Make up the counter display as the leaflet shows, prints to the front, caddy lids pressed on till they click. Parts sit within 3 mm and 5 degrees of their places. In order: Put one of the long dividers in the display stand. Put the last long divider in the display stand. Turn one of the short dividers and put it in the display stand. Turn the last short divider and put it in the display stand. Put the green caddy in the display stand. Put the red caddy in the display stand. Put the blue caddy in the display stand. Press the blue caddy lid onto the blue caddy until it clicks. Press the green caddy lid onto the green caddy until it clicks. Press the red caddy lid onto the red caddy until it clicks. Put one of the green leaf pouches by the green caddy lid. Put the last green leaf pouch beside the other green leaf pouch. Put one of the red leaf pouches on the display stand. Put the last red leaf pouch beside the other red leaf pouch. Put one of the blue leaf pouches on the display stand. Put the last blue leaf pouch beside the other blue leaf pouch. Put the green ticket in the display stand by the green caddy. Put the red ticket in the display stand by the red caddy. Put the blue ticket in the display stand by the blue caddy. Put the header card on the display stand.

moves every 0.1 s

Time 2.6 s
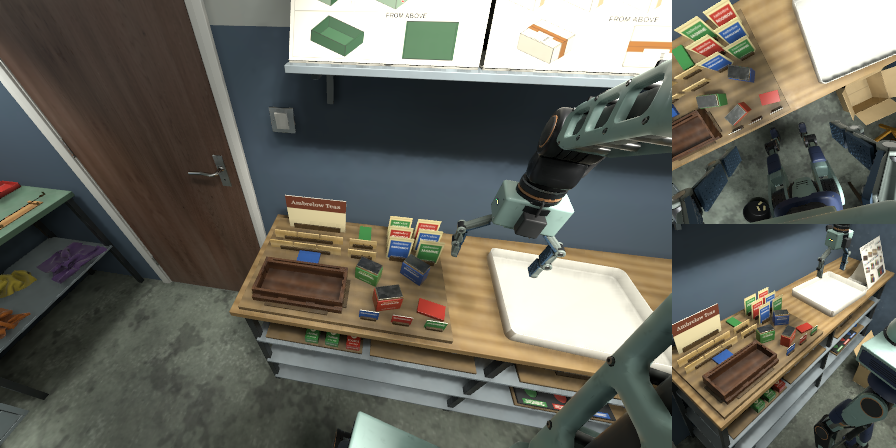C544 R580610333500600500593500463138e545505261 E521544

B520537527
B520537527
B520537526
B520536526
B519534525
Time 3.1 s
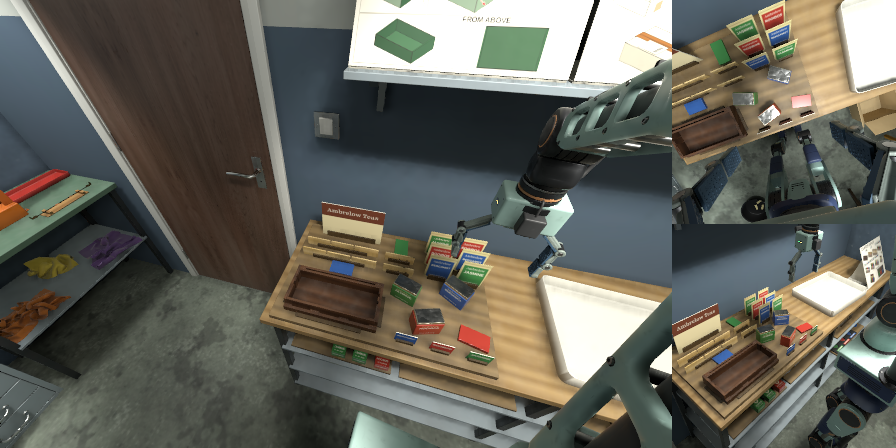C544 R580610333500600500593500463138e547505259 E521544

B517532523
B515529520
B514526519
B512521516
B510517513
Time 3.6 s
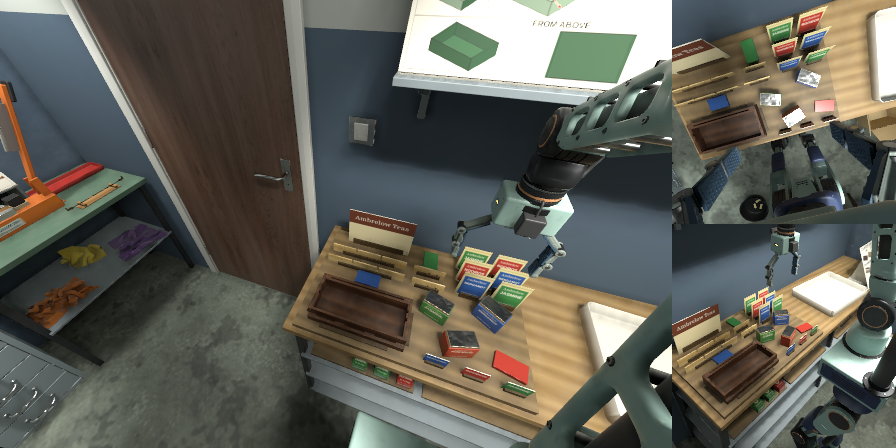C544 R580610333500600500593500463138e546505260 E521544

B508513509
B505509506
hold
hold
hold
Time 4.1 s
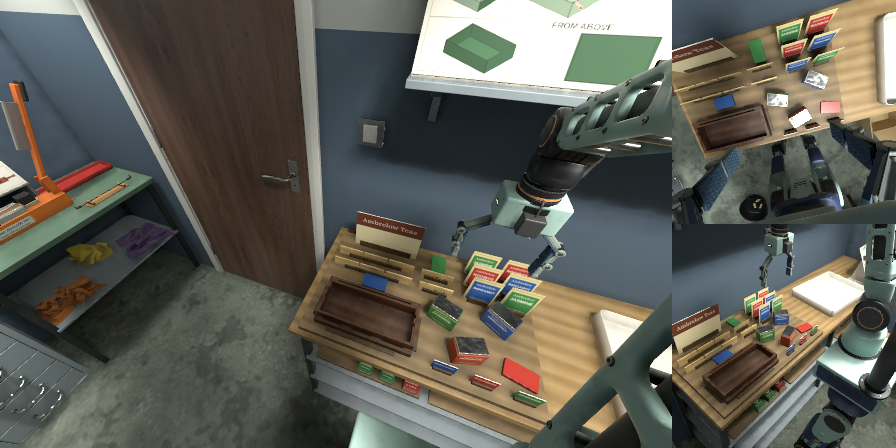C544 R580610333500600500593500463138e545505261 E521544

hold
hold
R493507507500506500492
R485515516500514500476
R477523526500521500500
